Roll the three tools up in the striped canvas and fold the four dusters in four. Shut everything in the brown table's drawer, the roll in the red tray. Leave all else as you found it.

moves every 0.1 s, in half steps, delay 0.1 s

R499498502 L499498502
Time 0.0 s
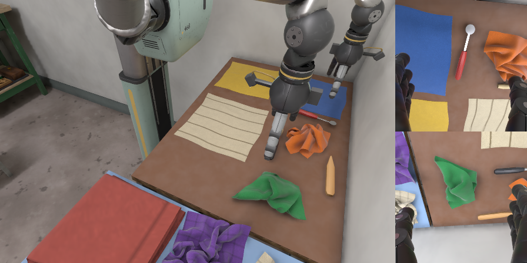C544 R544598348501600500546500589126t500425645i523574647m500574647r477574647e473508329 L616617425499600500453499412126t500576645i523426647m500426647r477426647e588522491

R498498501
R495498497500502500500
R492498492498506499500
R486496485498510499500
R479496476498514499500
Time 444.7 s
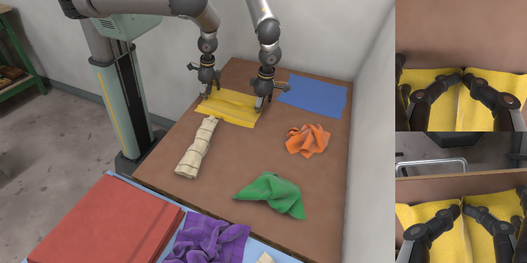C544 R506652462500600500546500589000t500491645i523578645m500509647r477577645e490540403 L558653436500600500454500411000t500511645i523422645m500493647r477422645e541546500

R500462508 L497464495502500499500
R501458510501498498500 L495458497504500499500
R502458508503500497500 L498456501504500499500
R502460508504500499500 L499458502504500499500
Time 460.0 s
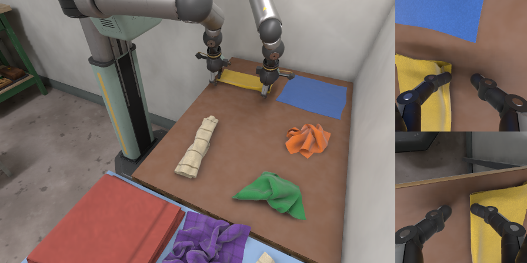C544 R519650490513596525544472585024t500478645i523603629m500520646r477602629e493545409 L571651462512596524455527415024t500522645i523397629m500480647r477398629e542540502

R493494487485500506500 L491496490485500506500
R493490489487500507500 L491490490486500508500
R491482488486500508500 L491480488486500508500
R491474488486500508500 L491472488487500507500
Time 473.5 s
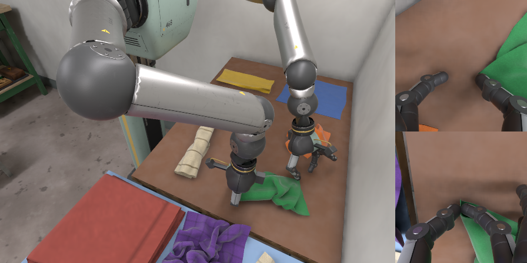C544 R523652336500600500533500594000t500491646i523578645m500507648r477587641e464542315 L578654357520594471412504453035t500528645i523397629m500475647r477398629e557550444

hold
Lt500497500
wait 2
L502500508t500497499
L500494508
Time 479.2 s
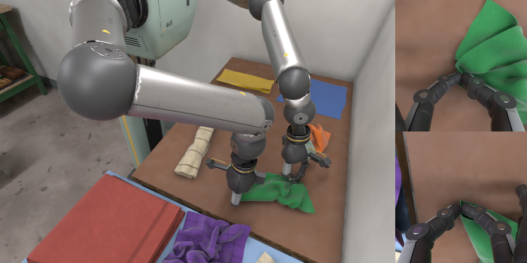C544 R524652336500600500533500594000t500491646i523577645m500507648r477587641e464542315 L569654351516597480411505455000t500507645i523400631m500495648r477400631e545552434

L499502504i500506505r500506505
Li500506505r500506505
Li500507505r500507505
L499504504r500507505
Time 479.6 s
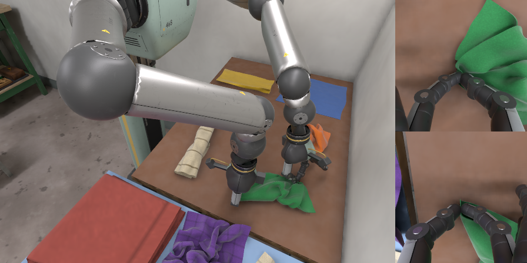C544 R524652336500600500533500594000t500491646i523577645m500507648r477587641e464542315 L569654351516597480411505454000t500507645i523407637m500495648r477406637e545552434

hold
Li500503502r500505503
Li500503502r500503502
hold
Lr500502501
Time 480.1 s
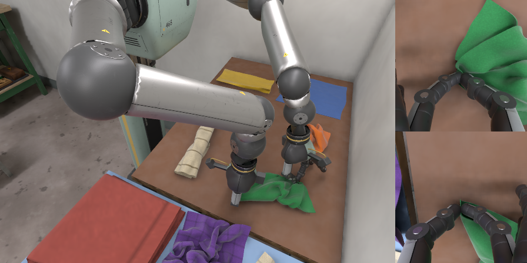C544 R524652336500600500533500594000t500491646i523577645m500507648r477587641e464542315 L569654351516597480411505454000t500507645i523412641m500495648r477414642e545552434

Lr500501500
L499502504
Lr500501501
Lr500503502
L499504504r500503501
Lr500499499
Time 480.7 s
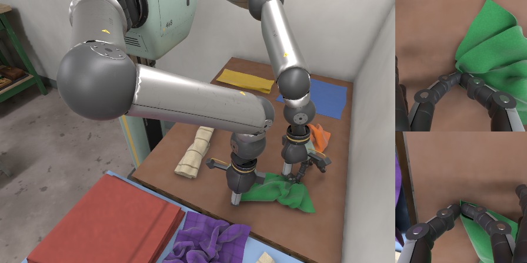C544 R524652336500600500533500594000t500491646i523577645m500507648r477587641e464542315 L569654351516597480411505454000t500507645i523413641m500495648r477416643e545552434

L499502504r500499499
Lr500502501
hold
hold
R499492502 L495496505
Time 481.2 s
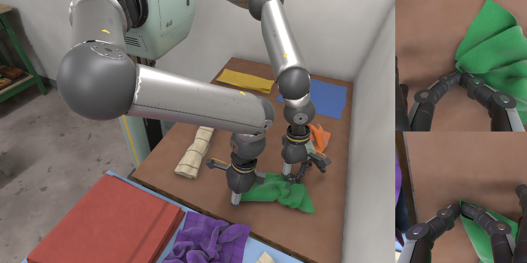C544 R524652336500600500533500594000t500491646i523577645m500507648r477587641e464542315 L569654351516597480411505454000t500507645i523413641m500495648r477419644e545552434

R497484505 L491486504r500501500
R497476505 L485474504r500501500
R496470507 L481464505r500501500
R496468507 L479462506r500502501
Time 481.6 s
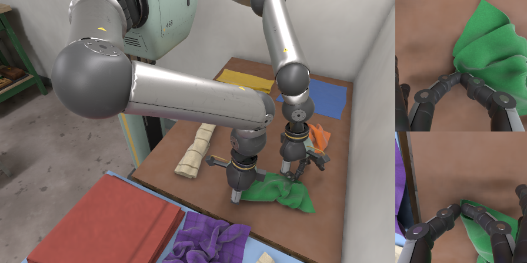C544 R523649336500600500533500594000t500491646i523577645m500507648r477587641e463541315 L567650351516597480411505454000t500507645i523413641m500495649r477420644e546550434

R498468507 L481462505
R499474504 L485470506
R499482504 L490478503
R499490502 L495490503
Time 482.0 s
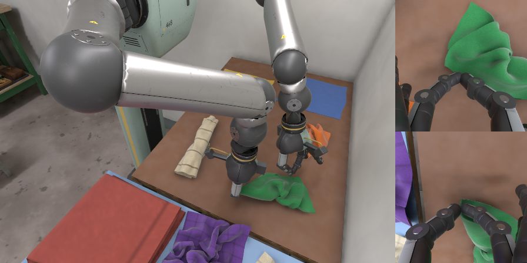C544 R523643337500600500533500594000t500491646i523577645m500507648r477587641e461538315 L564643352516597480411505454000t500507645i523413641m500495649r477422645e548544435

R499494502 Lt500499500i500495496m500500498r500490495
Lt500500499i500491493r500484491
Lt500500499i500490492m500500498r500482489
Lt500499499i500490493m500503498r500486490
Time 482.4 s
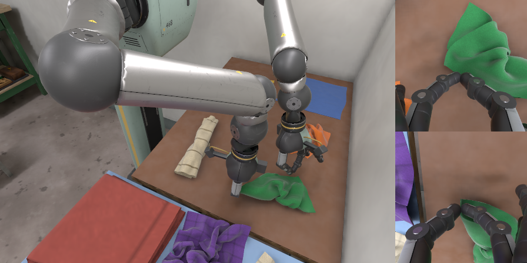C544 R523642337500600500533500594000t500491646i523577645m500507648r477587641e461538315 L563642352516597480411505455000t500507645i523408638m500493648r477412640e548543435

Lt500497498i500496497m500507496r500493495
Li500501501m500507497r500500499
L501498504t500499499i500502501m500504498r500501501
L505498503t500509500m500493499r500499499
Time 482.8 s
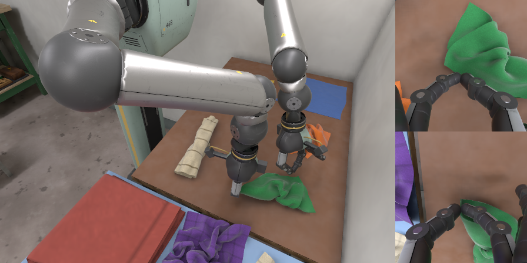C544 R523642337500600500533500594000t500491646i523577645m500507648r477587641e461538315 L563642352516597480411505455000t500507644i523405636m500493647r477403634e548543435

L511498503t500518501m500483500r500494495
L515500502t500520500i500495496m500481500r500494495
L519502501t500515500
L519504501
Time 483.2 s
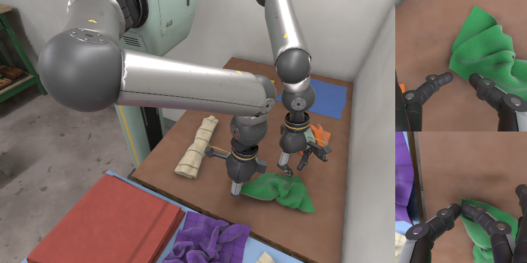C544 R523642337500600500533500594000t500491646i523577645m500507648r477587641e461538315 L566643352516597480411505455026t500522645i523406637m500479647r477398630e548543435

L515506502498498501500t500503500i500495496
L513510503
L507514504m500501500
L503516503i500496497
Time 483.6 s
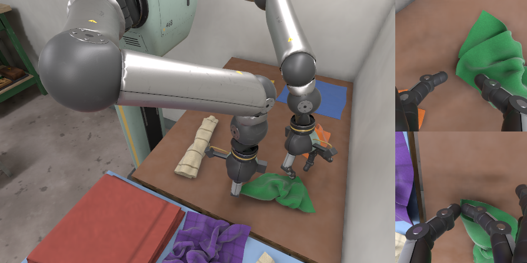C544 R523642337500600500533500594000t500491646i523577645m500507648r477587641e461538315 L570645351516597479412505454036t500527645i523403634m500474647r477397629e548545435

L499516502i500496497
L497518503i500496496
L497518503i500497497
L497518503i500496497
